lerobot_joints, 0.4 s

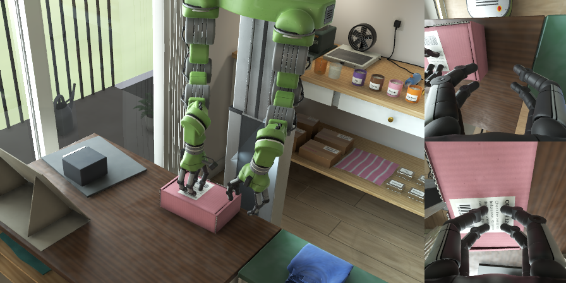R joints -38 0 65 43 51 -136 86, 452 94 968, 1 1 -100, 100 6 2, 20, tips 18 -19 146, 18 17 146, -18 17 145, -18 -18 146. L joints 24 -21 87 46 87 -161 -36, 448 298 1013, 0 -26 -97, 0 97 -26, 60, tips 18 38 146, 18 -38 146, -18 -38 147, -18 38 147. Torso joints 780. Base. Camera 1519 947 1968, -69 -51 -51, -61 79 5
{"right_j1.pos": -38.1, "right_j2.pos": -0.1, "right_j3.pos": 65.2, "right_j4.pos": 42.7, "right_j5.pos": 51.0, "right_j6.pos": -136.3, "right_j7.pos": 86.1, "right_grip.pos": 15, "right_thumb_x.pos": 18.2, "right_thumb_y.pos": -18.7, "right_thumb_z.pos": 146.2, "right_index_x.pos": 18.4, "right_index_y.pos": 16.8, "right_index_z.pos": 145.5, "right_middle_x.pos": -18.4, "right_middle_y.pos": 17.0, "right_middle_z.pos": 145.4, "right_ring_x.pos": -18.4, "right_ring_y.pos": -18.4, "right_ring_z.pos": 145.8, "left_j1.pos": 24.1, "left_j2.pos": -21.2, "left_j3.pos": 87.4, "left_j4.pos": 45.6, "left_j5.pos": 87.1, "left_j6.pos": -161.2, "left_j7.pos": -36.1, "left_grip.pos": 48, "left_thumb_x.pos": 18.4, "left_thumb_y.pos": 38.3, "left_thumb_z.pos": 146.3, "left_index_x.pos": 18.4, "left_index_y.pos": -38.0, "left_index_z.pos": 146.4, "left_middle_x.pos": -18.4, "left_middle_y.pos": -37.9, "left_middle_z.pos": 146.6, "left_ring_x.pos": -18.4, "left_ring_y.pos": 38.0, "left_ring_z.pos": 146.6, "t1.pos": 780.5, "forward.pos": 0.0, "left.pos": 0.0, "turn_left.pos": 0.0}

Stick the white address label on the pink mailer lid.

{"right_j1.pos": -38.1, "right_j2.pos": 0.0, "right_j3.pos": 65.6, "right_j4.pos": 41.8, "right_j5.pos": 51.6, "right_j6.pos": -136.9, "right_j7.pos": 86.5, "right_grip.pos": 23, "right_thumb_x.pos": 19.2, "right_thumb_y.pos": -19.7, "right_thumb_z.pos": 147.2, "right_index_x.pos": 18.4, "right_index_y.pos": 24.4, "right_index_z.pos": 148.8, "right_middle_x.pos": -18.4, "right_middle_y.pos": 24.0, "right_middle_z.pos": 148.7, "right_ring_x.pos": -18.4, "right_ring_y.pos": -20.3, "right_ring_z.pos": 147.9, "left_j1.pos": 24.1, "left_j2.pos": -21.0, "left_j3.pos": 87.5, "left_j4.pos": 45.4, "left_j5.pos": 87.1, "left_j6.pos": -161.2, "left_j7.pos": -36.1, "left_grip.pos": 48, "left_thumb_x.pos": 18.4, "left_thumb_y.pos": 38.4, "left_thumb_z.pos": 146.3, "left_index_x.pos": 18.4, "left_index_y.pos": -37.6, "left_index_z.pos": 146.3, "left_middle_x.pos": -18.4, "left_middle_y.pos": -38.4, "left_middle_z.pos": 146.6, "left_ring_x.pos": -18.4, "left_ring_y.pos": 38.3, "left_ring_z.pos": 146.6, "t1.pos": 779.6, "forward.pos": 0.2, "left.pos": -0.1, "turn_left.pos": 0.0}
